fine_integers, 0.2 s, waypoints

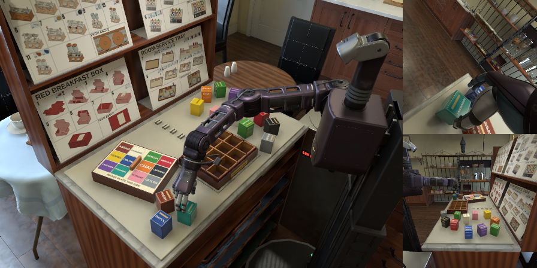R 492 238 114, 0 -1 -100, 16 99 -1, 68, tips 13 -1 104, 20 79 106, 6 80 105, -9 34 55, -18 33 50. Base. Camera 277 918 994, 19 -74 -64, -96 -28 3
49182,23825,11435,-2473,-31307,99,6817,1275,-119,10427,2006,7949,10562,568,7967,10489,-850,3423,5488,-1804,3287,4978,0,0,0

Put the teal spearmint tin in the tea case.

49331,23775,10342,-2547,-31317,32,6784,1280,-111,10430,2031,7925,10549,563,7943,10528,-852,3426,5503,-1781,3287,4979,-10,4,-2
